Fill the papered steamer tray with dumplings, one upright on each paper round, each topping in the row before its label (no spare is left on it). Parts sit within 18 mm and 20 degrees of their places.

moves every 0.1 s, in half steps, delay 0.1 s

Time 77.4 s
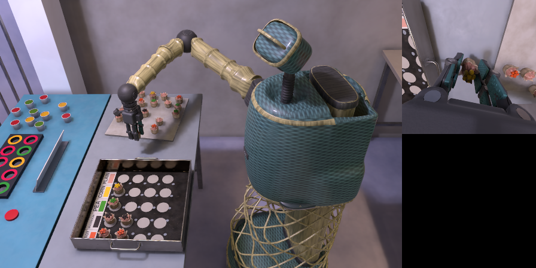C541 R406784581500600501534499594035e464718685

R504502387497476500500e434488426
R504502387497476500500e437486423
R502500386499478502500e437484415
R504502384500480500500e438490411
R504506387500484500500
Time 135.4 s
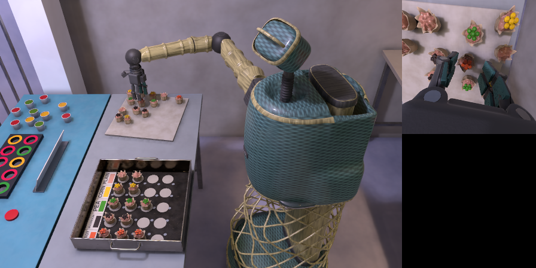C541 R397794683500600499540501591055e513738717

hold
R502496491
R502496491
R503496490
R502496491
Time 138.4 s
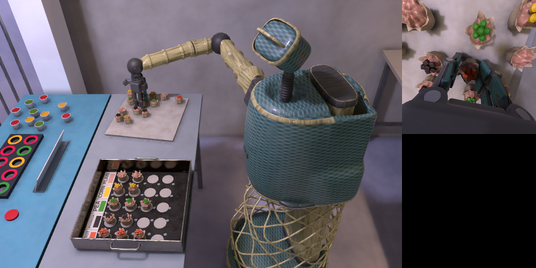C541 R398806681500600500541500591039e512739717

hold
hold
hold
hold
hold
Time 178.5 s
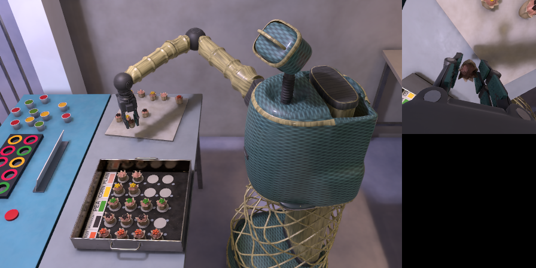C541 R399784606499600500588500547038e476721696

R534500417500462500500
R536502418500462500500
R534502420500462500500
R534502420500462500500
R533500418498462499500e459490459
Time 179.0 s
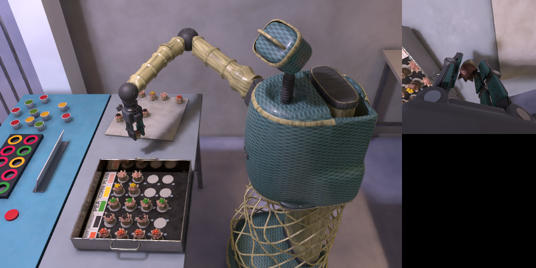C541 R407784584499600500566500575038e466716687

R534500417498462499500e459490456
R534502420500462500500e457492452
R536502418500460500500
R536502418500460500500
R533502418500462500500
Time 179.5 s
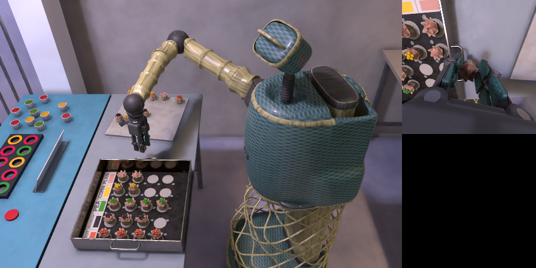C541 R417784560500600500531500595038e454713674

R533512421500462500500
R532526426498464499500
R526548439498478499500
R519564454500492500500e468526461
R511572473
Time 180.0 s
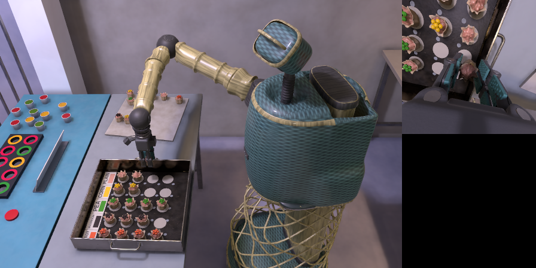C541 R425793543500600501507499600038e444714659

R504574488
R501560498497500500500
R500546500
R500528500
R501518498
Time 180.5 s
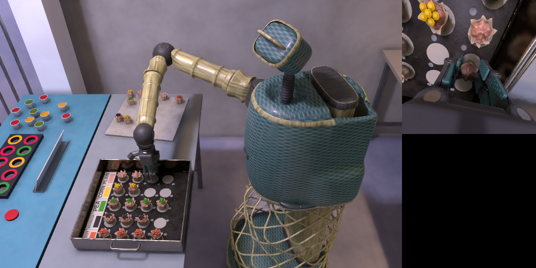C541 R425807541500600500507500600038e441721657

R500508500
hold
R500502500
hold
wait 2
R499504502
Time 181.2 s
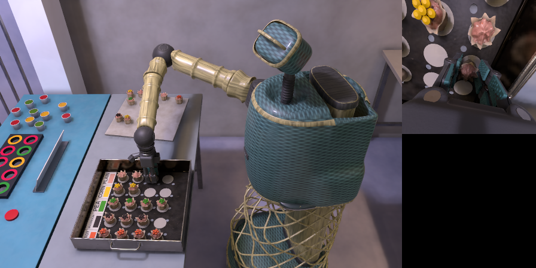C541 R425808541500600500507500600038e441721657

R500504503
R500504503
hold
hold
R500504500500500500510
hold
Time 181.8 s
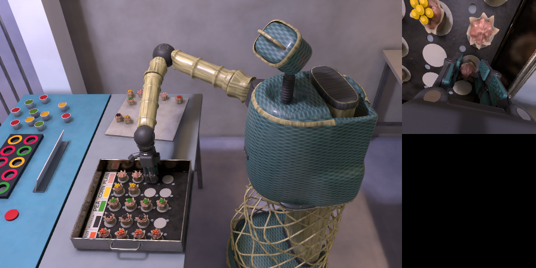C541 R425808542500600499507501600043e441721657

hold
hold
R501492498
R501472498
R500448503e509478508
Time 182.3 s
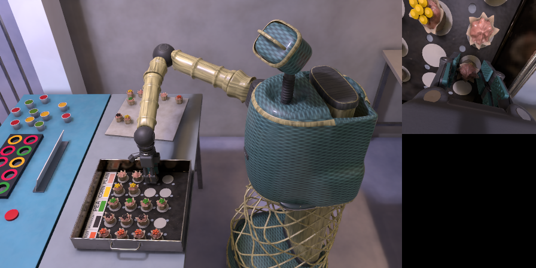C541 R425806542500600499507501600048e442720658

R498426509e516470515
R488420524e524468527
R471436554501502498500e536478547
R458458580501506498506e545496562
R453482593500512500500
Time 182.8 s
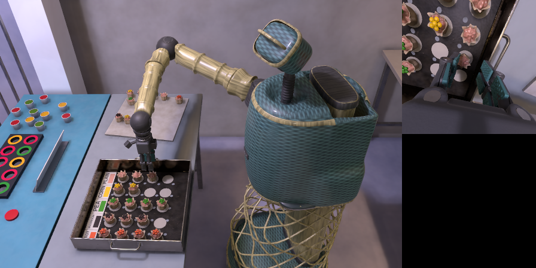C541 R421789550500600500508500600048e450715668

R450496596500516500500
R450502596502520501500
R450502596502524501500
R452502597502526501500
R452502597501528498500e543520548
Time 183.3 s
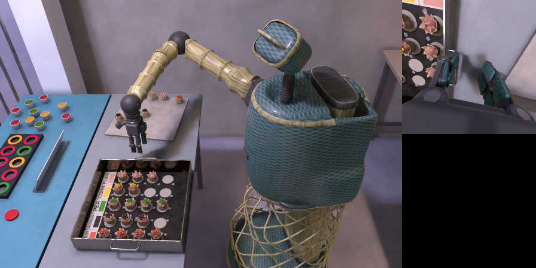C541 R407788579500600499528501596054e463718684

R451500595501530498500
R450502593502532501500
R450502596502534501500
R452500597502534501500
R450500596502532501500
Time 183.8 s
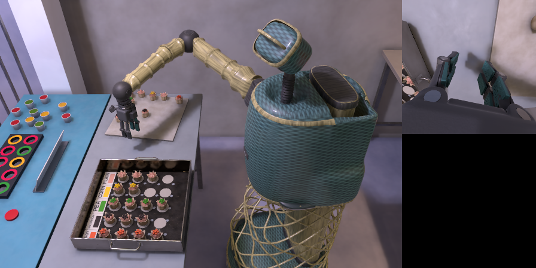C541 R394788605501600499555500583054e473722694

R450502596502530501500e525512520
R450502596502528501500e523514519
R450502596502524501500e519512515
R450500596502522501500e514508511
R451504595502518501500e511508509
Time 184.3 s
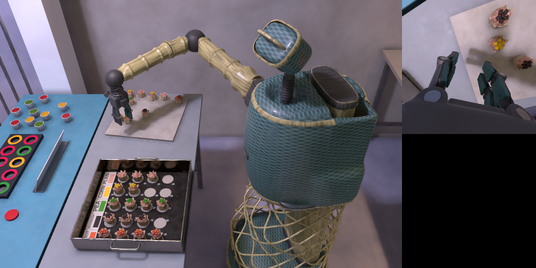C541 R380788631500600500574500567054e479725699

R453512593502514501500
R456520583502510501500
R466528560
R481528536
R493516512
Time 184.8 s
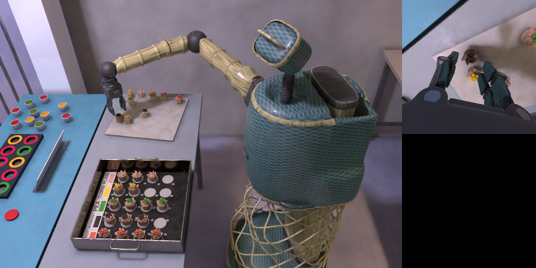C541 R371793651501600500579500561054e480727700

R499504502
hold
hold
hold
hold
R501500496
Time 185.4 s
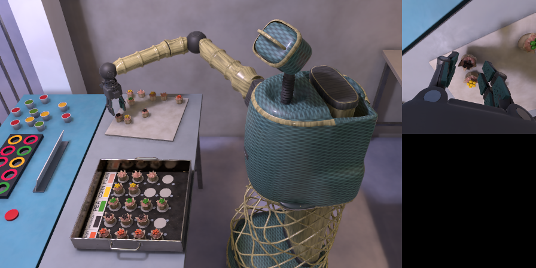C541 R370794651500600500579500561054e480727700

R501498496
hold
hold
hold
R500530497
